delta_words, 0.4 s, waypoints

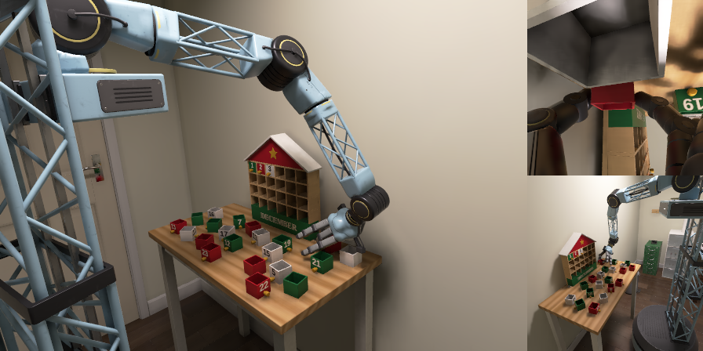R 205 522 1052, -27 71 65, -94 -5 -34, 48, tips 0 -37 175, 30 119 162, 0 35 178, -30 117 163. Camera 562, -2 25 97, 100 7 0

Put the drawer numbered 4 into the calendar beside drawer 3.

R up 15 close 15t500506499i500491507m500491498r500489508
